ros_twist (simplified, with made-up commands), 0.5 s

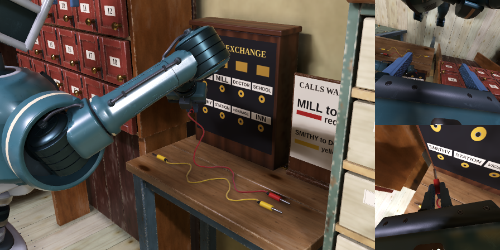R 570 -1 171, 55 42 -72, 60 -80 0, 13. L 259 126 508, 0 0 -100, 0 100 0, 110. Base. Camera -221 -896 594, 61 70 -37, 75 -66 -3

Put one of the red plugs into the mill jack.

right_twist: {linear: {x: 0.033, y: -0.048, z: 0.080}, angular: {x: 0.00, y: -0.01, z: -0.74}}
right_gripper: {position: 0.000}
left_twist: {linear: {x: 0.000, y: 0.000, z: 0.000}, angular: {x: 0.00, y: 0.00, z: 0.00}}
left_gripper: {position: 0.110}
cmd_vel: {linear: {x: 0.000, y: 0.000}, angular: {z: 0.000}}
